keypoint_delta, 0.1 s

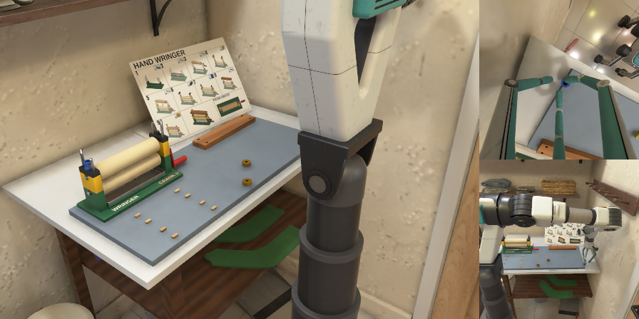R 241 657 1391, 0 100 0, -66 0 -75, 29, tips 0 -22 199, 18 10 198, -18 11 200. Base. Camera 706, -1 49 87, 100 3 0

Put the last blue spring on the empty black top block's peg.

R502507502503499503498499495t500501500i501501501m500500500 B500500500
